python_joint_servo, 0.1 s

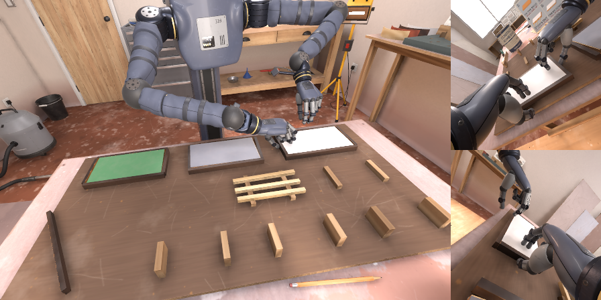R joints 61 23 -84 80 108 -25 -50, 547 87 37, 10 42 -90, 20 88 43, 31, tips 15 24 125, 24 69 125, 6 69 125, -10 40 66, -21 39 60. L joints 84 66 -115 128 15 -49 84, 482 218 64, 20 -4 -98, -95 22 -20, 31, tips 15 -24 124, 24 -70 125, 6 -70 125, -10 -40 66, -22 -39 60. Torso joints 633. Base. Camera 1025 -285 482, -74 24 -63, 36 93 -6
right.servo_j([1.068, 0.405, -1.464, 1.397, 1.885, -0.443, -0.864])
right.gripper.move(0.031)
right.move_thumb(0.015, 0.024, 0.125)
right.move_index(0.024, 0.069, 0.125)
right.move_middle(0.006, 0.069, 0.125)
right.move_ring(-0.010, 0.040, 0.066)
right.move_little(-0.021, 0.039, 0.060)
left.servo_j([1.473, 1.153, -2.008, 2.242, 0.258, -0.862, 1.463])
left.gripper.move(0.031)
left.move_thumb(0.015, -0.024, 0.124)
left.move_index(0.024, -0.070, 0.125)
left.move_middle(0.006, -0.070, 0.125)
left.move_ring(-0.010, -0.040, 0.066)
left.move_little(-0.022, -0.039, 0.060)
torso.move(0.633)
base.move(0.000, 0.000, 0.000)

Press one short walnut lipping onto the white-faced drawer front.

right.servo_j([1.067, 0.393, -1.463, 1.384, 1.885, -0.443, -0.866])
right.gripper.move(0.030)
right.move_thumb(0.015, 0.024, 0.124)
right.move_index(0.024, 0.070, 0.125)
right.move_little(-0.022, 0.039, 0.060)
left.servo_j([1.473, 1.154, -2.008, 2.240, 0.259, -0.859, 1.462])
left.move_index(0.023, -0.070, 0.126)
left.move_little(-0.021, -0.039, 0.059)
